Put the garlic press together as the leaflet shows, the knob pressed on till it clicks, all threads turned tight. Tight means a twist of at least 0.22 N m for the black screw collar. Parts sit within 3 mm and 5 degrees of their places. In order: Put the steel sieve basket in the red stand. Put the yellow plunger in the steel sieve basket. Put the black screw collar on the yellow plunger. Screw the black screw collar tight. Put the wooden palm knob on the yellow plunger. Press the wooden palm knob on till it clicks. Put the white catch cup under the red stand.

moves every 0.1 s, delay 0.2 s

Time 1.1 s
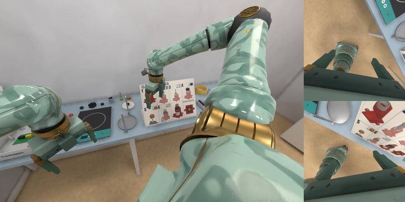C537 R505589361500600500554500584110e566504337 L438589290500600500555500583110e408535225 E444537

hold
R494496495
R483491488
R472485481 L500499499
R463480476
R463480475
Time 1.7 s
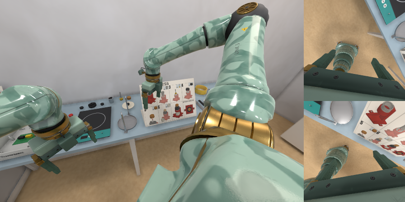C537 R496584355501600500554500584110e561500337 L438589290500600500555500583110e408535225 E444537

R468484477
R477488483e483495501
R486492489e493503504
R493496495e498503503
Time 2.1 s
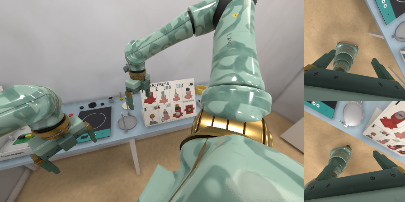C537 R484578347501600500554499584110e549493336 L438589290500600500555500583110e408535225 E444537

R497498498
hold
hold
hold
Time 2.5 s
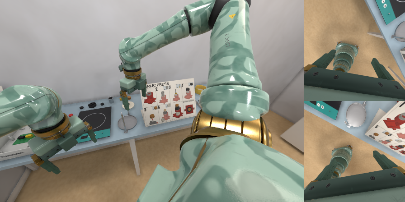C537 R482577346501600500554500584110e548494337 L438589290500600500555500583110e408535225 E444537

hold
hold
R501499500
hold
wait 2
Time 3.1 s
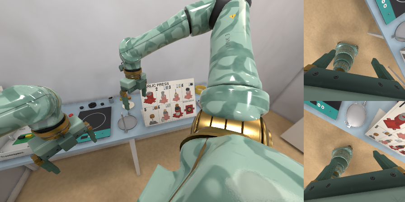C537 R482577346500600500554500584110e548494337 L438589290500600500555500583110e408535225 E444537

B501500500
B505501499
B510501497
B514501496
B518502496
